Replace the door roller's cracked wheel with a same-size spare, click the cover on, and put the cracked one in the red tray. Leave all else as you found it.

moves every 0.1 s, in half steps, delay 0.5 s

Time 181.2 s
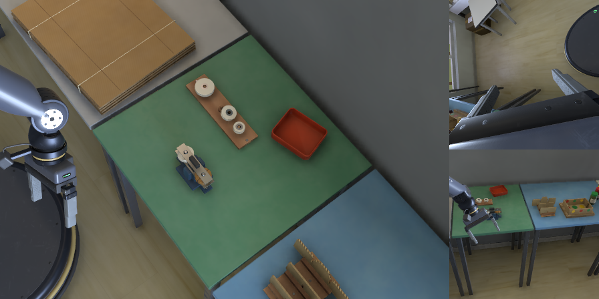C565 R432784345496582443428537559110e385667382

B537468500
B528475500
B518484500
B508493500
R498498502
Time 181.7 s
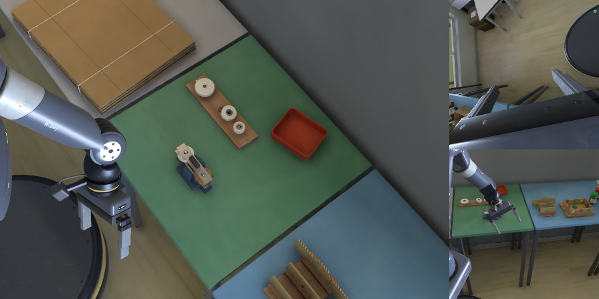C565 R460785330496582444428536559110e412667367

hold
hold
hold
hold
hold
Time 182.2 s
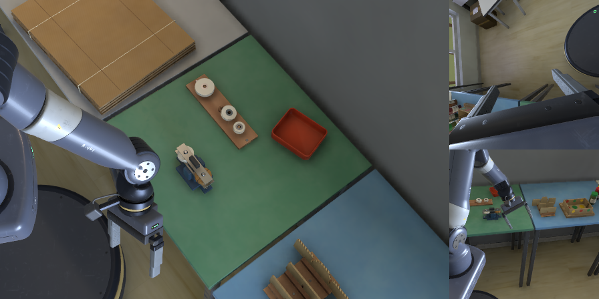C565 R473785322496583444428536559110e427667358

R504498511500492502500
R510498524499484504500
R517498540499474506500
R522496549497468508500
R525496553496466509500
R526498556496464509500
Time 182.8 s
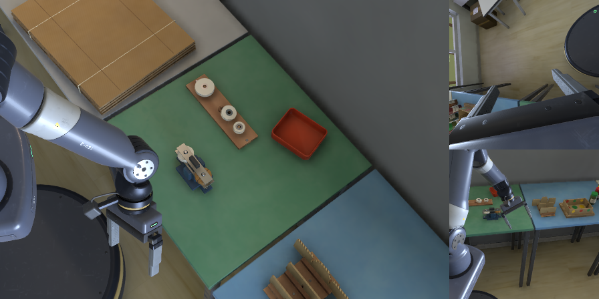C565 R473785323496582444428536559110e427667358

R526500558497464508500
R526502558497464508500
R528502560496464509500
R528504560494464509500
R528506560494464509500
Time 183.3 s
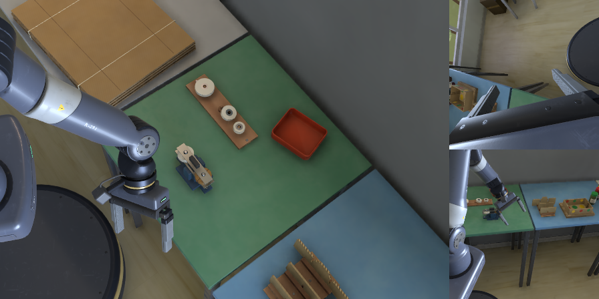C565 R478784334505581442414532538110e427667364

R527506562494464509460
R527510564494464509460
R527512564492464509460
R530516567492464509460
R530518567492466511468
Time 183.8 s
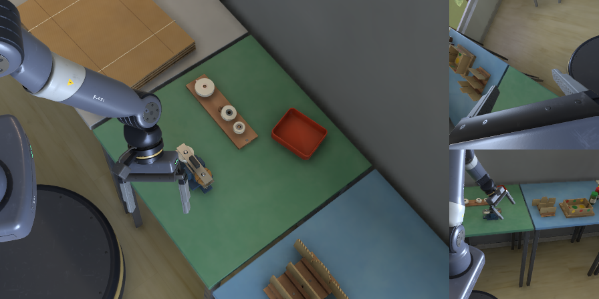C565 R485784350518579442404526506110e428669372

R529524566490466510500
R529530564490466510500
R526534560490468510500
R523534553492472509500
R516528537493478507500
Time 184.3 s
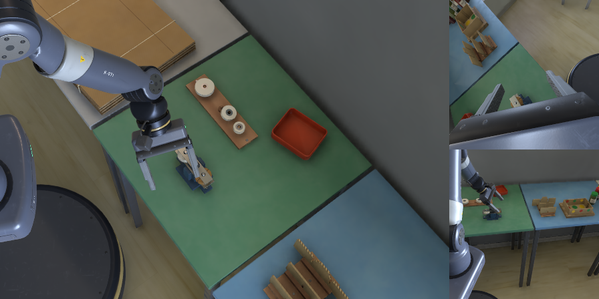C565 R492787366529577444405517475088e432673381

R508518522495486505500
R503508507
hold
hold
hold
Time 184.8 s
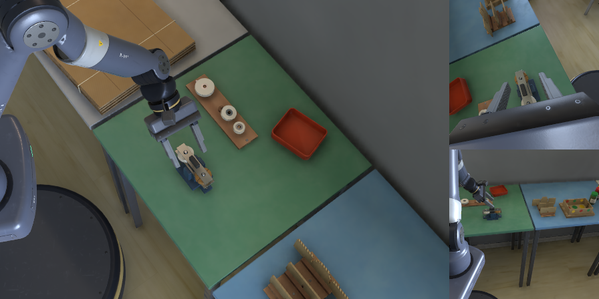C565 R501796385539575447417503444060e438681392

hold
hold
R498496498
hold
hold
R498500498
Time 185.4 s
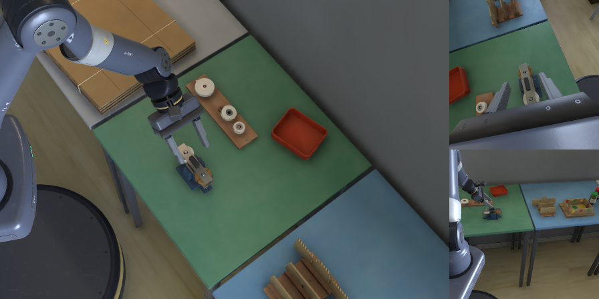C565 R502798388540575448421500439060e439683394

hold
R498502498500500500465
R501514492
R506528487
R506538487
R504542491
R501530496
R498518498
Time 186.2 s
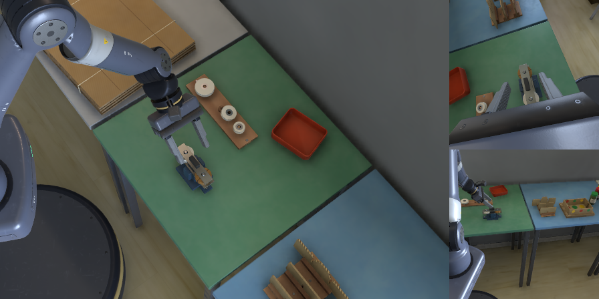C565 R502798388540575448421500439059e439683394

hold
R500502498
R500500498500500500475
hold
hold
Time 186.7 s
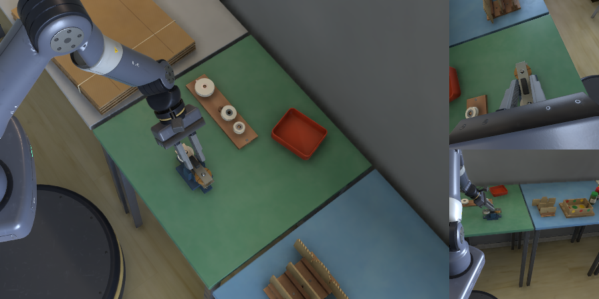C565 R503808386540575448421500439025e445689396

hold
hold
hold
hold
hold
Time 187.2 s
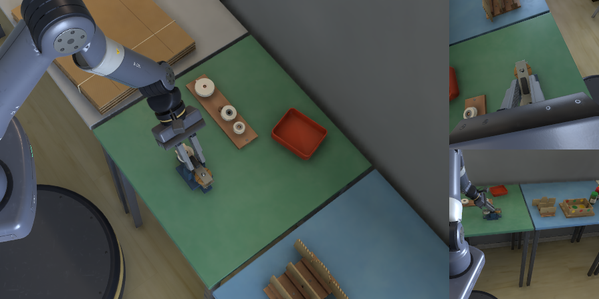C565 R504809386540575448421500439022e446690396

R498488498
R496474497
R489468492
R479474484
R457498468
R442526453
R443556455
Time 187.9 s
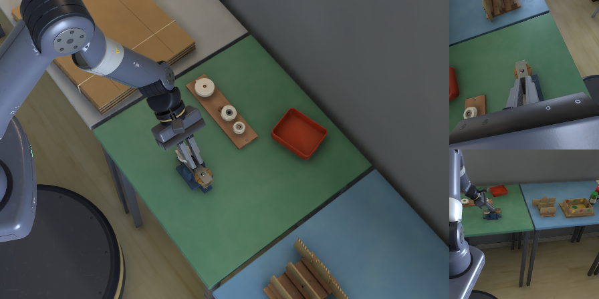C565 R504808386540575448421500439009e445690396

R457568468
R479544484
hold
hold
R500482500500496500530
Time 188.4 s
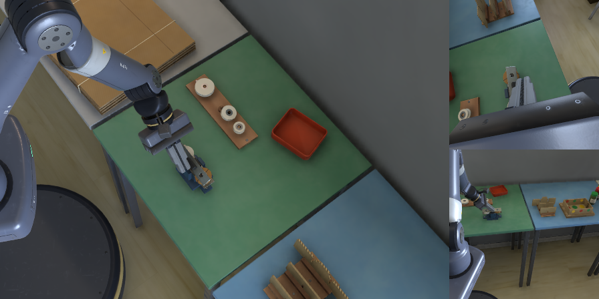C565 R495806379540575448421500439000e442685393

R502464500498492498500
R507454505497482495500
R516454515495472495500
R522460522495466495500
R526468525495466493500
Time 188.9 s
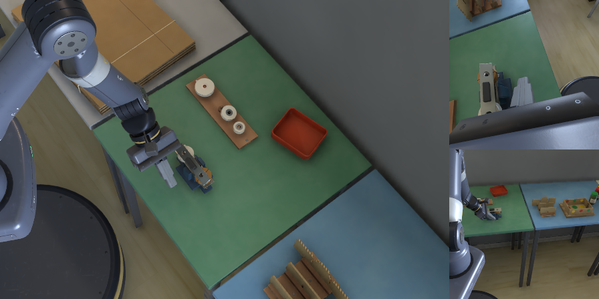C565 R490815375540575448421500439000e446690395

R529476528495468493500
R529484528495472493500
R522496522497480495500
R514504515498488498500
R507504505500494498500
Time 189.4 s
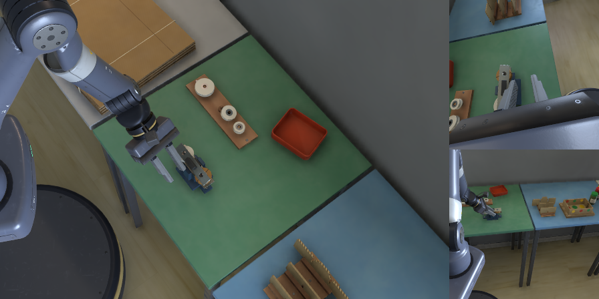C565 R493805378552572454434500425030e440682392

hold
hold
hold
R506514499500498500492
R514528503500494500500
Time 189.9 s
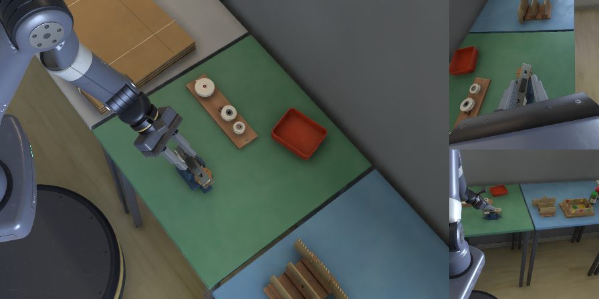C565 R499802385564568464452499412030e439682392

R514526503500494500500
R508516501500496498500
R504510499
R500506498500500500478
R500506498
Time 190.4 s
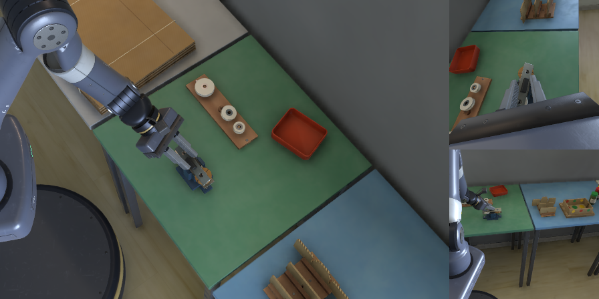C565 R500803385566567466454500411026e440683393

hold
hold
hold
hold
R505498505504498499500
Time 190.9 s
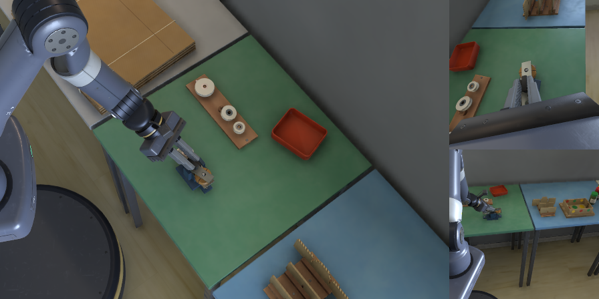C565 R502808385567567467456499410013e444687394

R500496500504502499500
R498484498
R496474497500502498500
R482478489500508498500
R467496478500518500500
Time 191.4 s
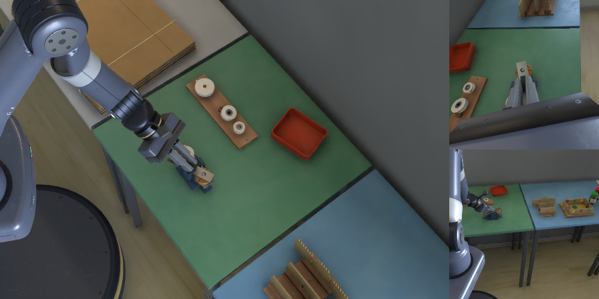C565 R501808384565567465454498411009e444687394

R459516470500528500500
R457534468500534500500
R463548471500538500500
R471556478498536500500
R480556486498528500500
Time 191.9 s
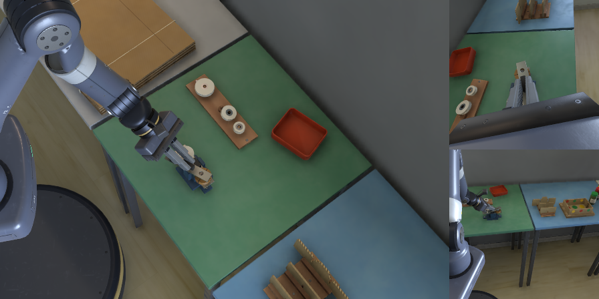C565 R499804383564567462449500414009e441684393

R489550494500520500500
R496536497
R498520498
R498508498
R498504498500500500500
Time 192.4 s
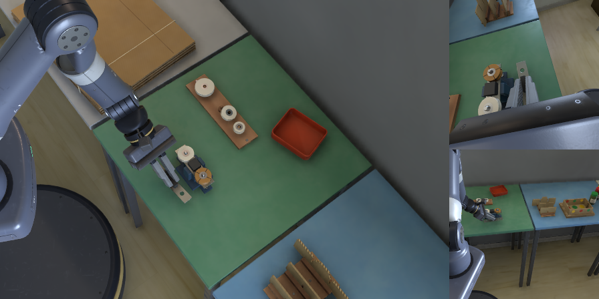C565 R490814376551567446427500432009e446692399

hold
R500502498
R500498498500500500500
hold
hold
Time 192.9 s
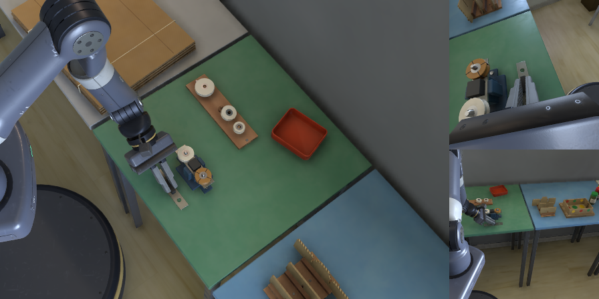C565 R489823375545567442421500439009e450700402

R498498500
R498500500500500500516
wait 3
R500496498
R500484498500498500500
R500468498
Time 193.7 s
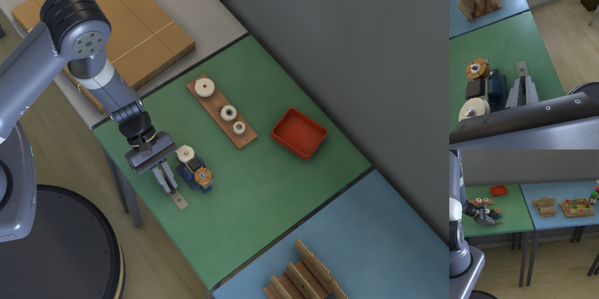C565 R489823375545567441421500439010e450700402

R510444500502490502500
R524428502503480505527
R548430507507472505500
R569448511507470505500
R575474514505472505500
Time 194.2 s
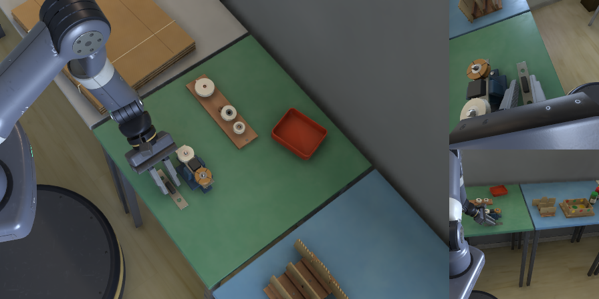C565 R489822375545567442421500439025e450699402

R567502512503478505500
R545524508502486502500
R520536502502492500500
R504532501
R500522500
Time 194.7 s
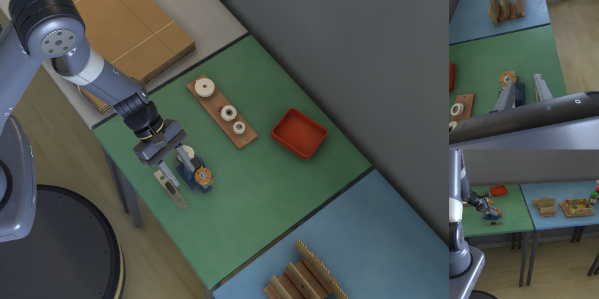C565 R499806377553571454434500425045e443685391

R498510500
hold
hold
R498498498500500500460
R498500498500500500460
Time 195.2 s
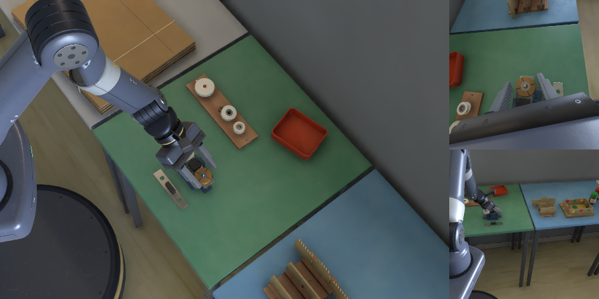C565 R509811379556573462444500417052e448689389

R500500498500500500460
R500500500500500500460
hold
hold
hold
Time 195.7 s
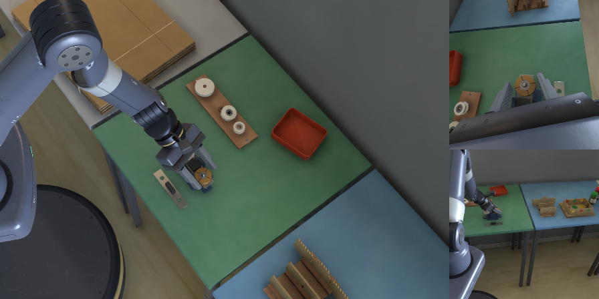C565 R509813379556573462444500417052e449691389

hold
R498482500
R498464500
R496454509
R496454524
R492470555500504500500
R488490587
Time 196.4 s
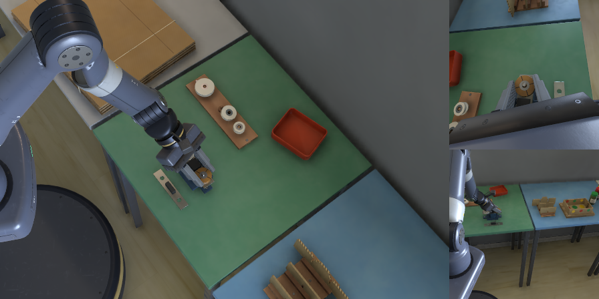C565 R509813379556573462444500417036e449691389

R487514603500504500500
R487534601500506500500
R488556587500506500500
R489570569500504500500
R494568542
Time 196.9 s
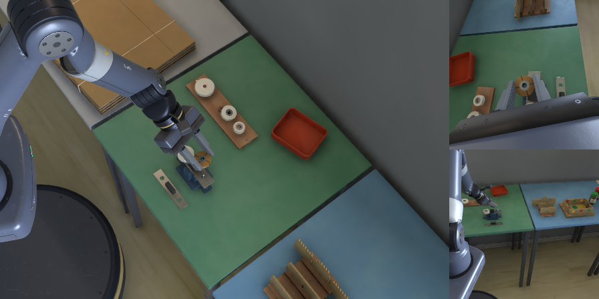C565 R508803388556573461442500418036e443684391

R497558518502502500500
R497540504
R498522498
R500508498
R500504498500500500500
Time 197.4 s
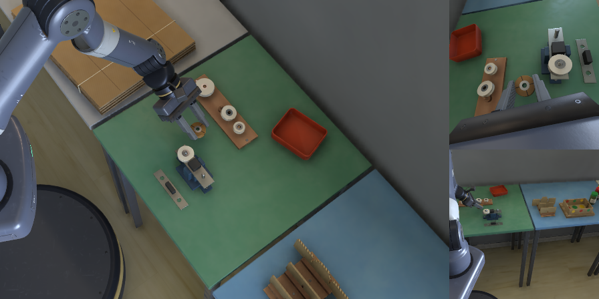C565 R505815411554573458439499421036e443697409

hold
hold
R500500498500500500500
hold
hold
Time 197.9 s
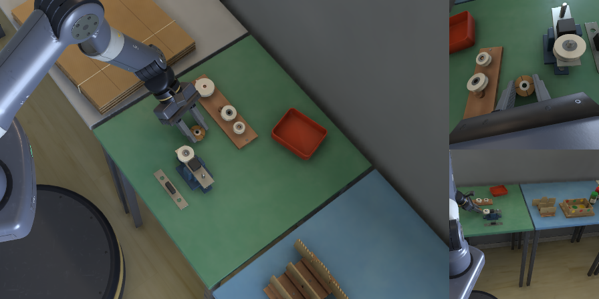C565 R505824413554573458438500421036e445705413

hold
R498498498
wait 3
R500498498500500500510
R500498498500500500507
hold
hold
R498494498500500500510
R502480498502500502500
R511462504503500505500
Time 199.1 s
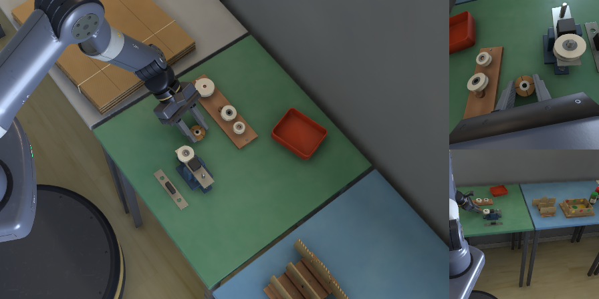C565 R505824413554573458438500421037e445705413

R539452521508502510500
R565452536514506515500
R580462543515506519500
R579476545515504517500
R559492533512504512500
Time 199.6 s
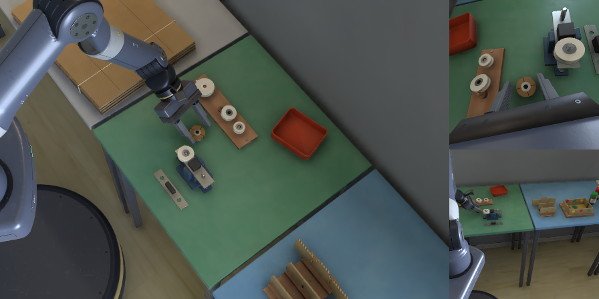C565 R506821413553574458438500421053e445704413

R535502521507502507500
R515502509
R502500500
hold
hold
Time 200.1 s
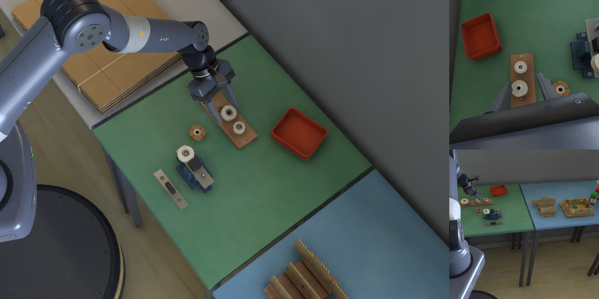C565 R524812424540585465435500424053e449704408

R494522501
R489542504500498500500
R487542504500496500500
R491526502
R494512499
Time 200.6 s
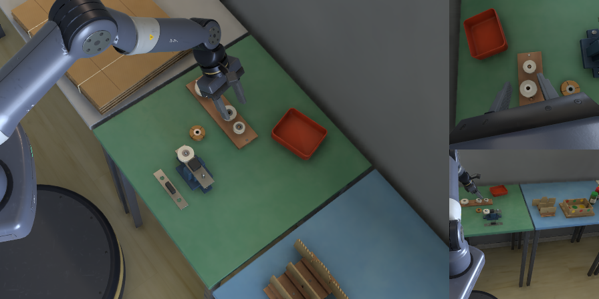C565 R527812426538586466434500424053e451708408

R498502500
hold
R500498498502500500460
R498498498502500500460
R498498498500500500460
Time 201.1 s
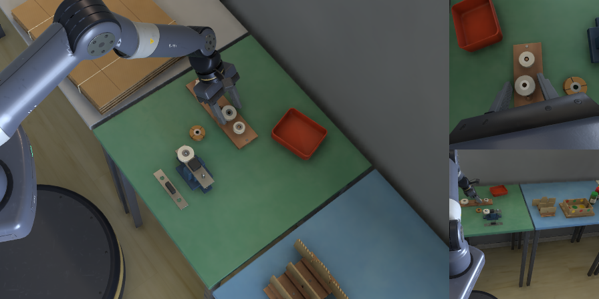C565 R525821427539586467436499423053e452712410

R498498498500500500460
R498498498500500500490
R498498498500500498490
R498498498500500498490
R498500498500500500500
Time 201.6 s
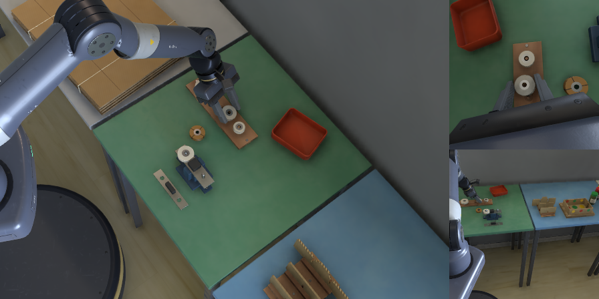C565 R525821427538586468436500423038e452712410

hold
hold
hold
hold
R498480498
R496458491498498498500
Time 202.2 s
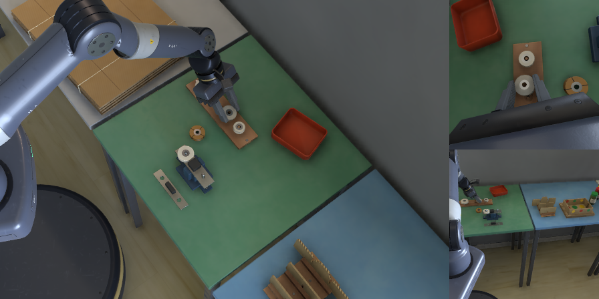C565 R525821427539586467436500423036e452712410

R488442467497498495500
R481442440495498493500
R474450420492496490500
R468460407490494488500
R467472400490494488500
R467480400490494488500
R465486400490494488500
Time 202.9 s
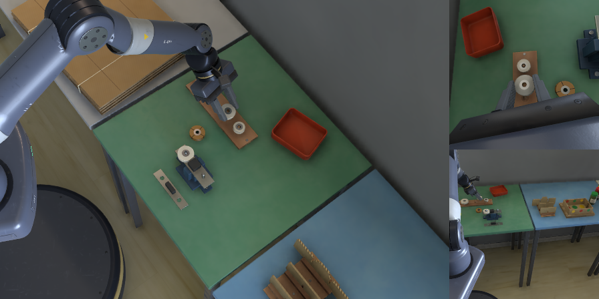C565 R523812422541585467437500423036e450705408

R465492402490494488500
R470500417494496491500
R478506433495498493500
R488512457497498495500
R493516480
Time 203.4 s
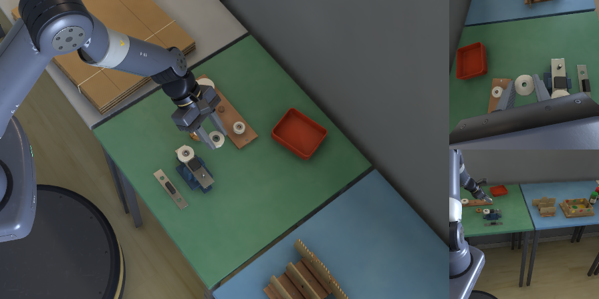C565 R515804397552576462441500419036e445690397

hold
R498502498
hold
hold
hold
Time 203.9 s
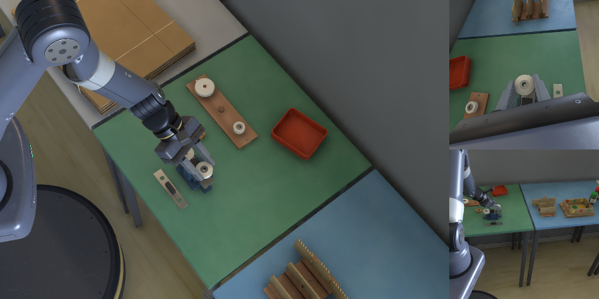C565 R509806380558571461444500417036e445686389

R500502500
R500506500
R498508500
R498510498
R498510498
R500508498
R498508500
R498510500
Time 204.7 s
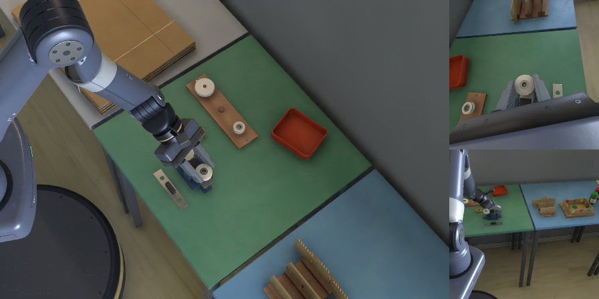C565 R509808379558571460444500417036e447688389

R498510498
R500508498
R500508498
R498508500
hold
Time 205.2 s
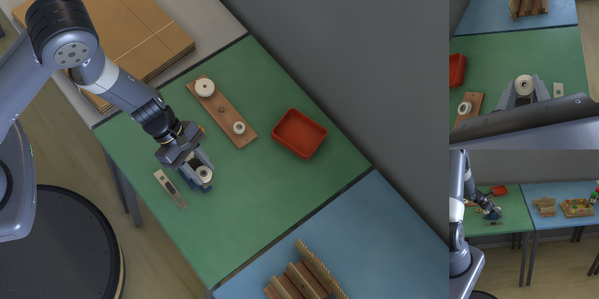C565 R509810379558571460444500417036e448690390

hold
R500500498500500500500
hold
hold
hold
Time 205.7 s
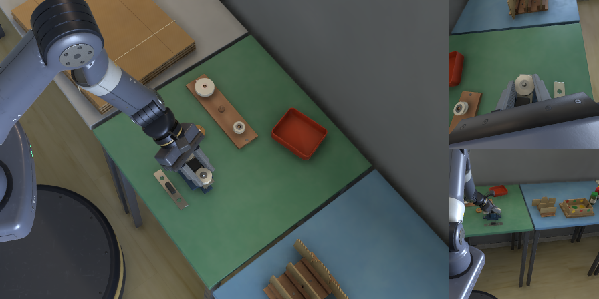C565 R509813379559571460444500417036e450692391

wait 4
R498498498500500500510
R498498498500500500509
hold
R500500500
hold
R498488500
R496472497
R486464497500504500500
R470464495502512502500
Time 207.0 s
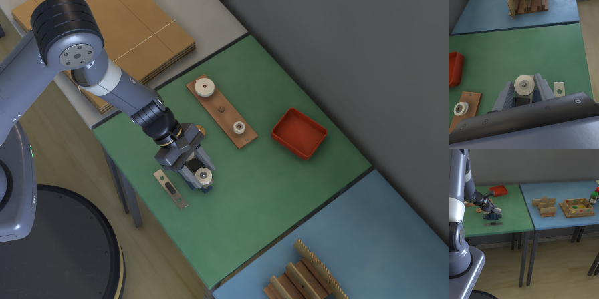C565 R509813379559571460444500417045e450692391

R448478495503520505500
R426498493503528505500
R420518491503530505500
R428536491503530505500
R448540493504522503500
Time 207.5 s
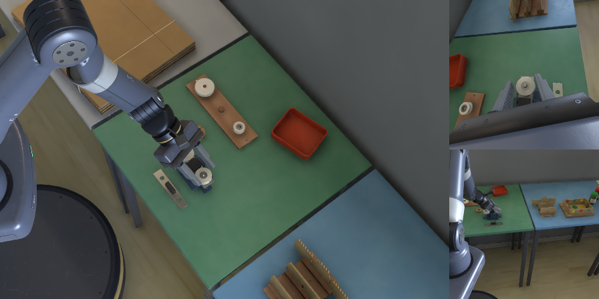C565 R508808379558571459443500418045e447688390

R474532495504514503500
R491520496
R496508497500502500500
hold
hold
